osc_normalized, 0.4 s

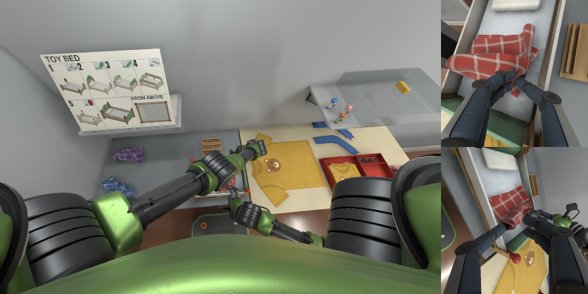R 263 -64 168, 75 15 -65, 67 -16 73, 30, tips 0 -24 146, 12 23 146, -12 23 147. L 435 -87 84, -35 50 -79, 94 19 -30, 0, tips 0 8 146, 12 -5 147, -12 -6 147. Base. Camera 97 -6 974, 47 -3 -88, -6 -100 0

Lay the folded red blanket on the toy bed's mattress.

[0.000, 0.000, 0.000, 0.000, 0.000, 0.000, 0.53, 0.000, 0.000, 0.000, 0.000, 0.000, 0.000, 0.000, 0.000, 0.000, -0.004, 0.010, 0.025, -0.038, -0.012, -0.008, 0.50, 0.000, 0.134, 0.021, 0.000, -0.133, 0.015, 0.000, -0.119, 0.015, 0.000, 0.000, 0.000]
